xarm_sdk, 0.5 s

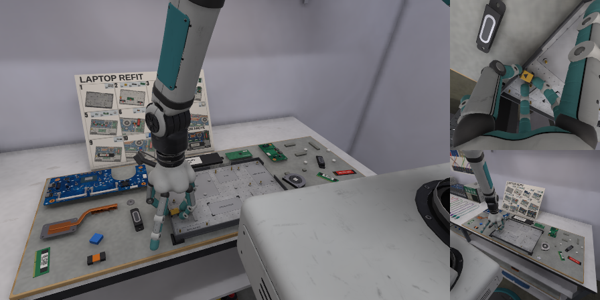R 462 257 40, 0 0 -100, -16 -99 0, 30, tips 0 -22 147, 111 -36 131, 13 19 147, -14 18 147, -113 -36 129. Base. Camera -6 292 501, 81 -27 -52, -29 -96 5
arm.set_servo_cartesian([461.8, 256.6, 40.1, -179.9, 0.0, -9.4])
arm.set_gripper_position(159)
arm.move_thumb(0.0, -22.4, 146.9)
arm.move_index(111.3, -36.1, 130.6)
arm.move_middle(13.4, 18.7, 146.8)
arm.move_ring(-13.8, 18.5, 146.8)
arm.move_little(-112.6, -36.3, 129.0)
base.move(0.0, 0.0, 0.0)

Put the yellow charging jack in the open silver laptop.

arm.set_servo_cartesian([461.8, 256.6, 40.1, -180.0, 0.0, -9.8])
arm.set_gripper_position(17)
arm.move_thumb(0.0, -13.9, 145.2)
arm.move_index(112.3, -37.1, 128.6)
arm.move_middle(9.2, 12.9, 145.2)
arm.move_ring(-9.3, 12.5, 145.1)
arm.move_little(-111.7, -36.2, 130.0)
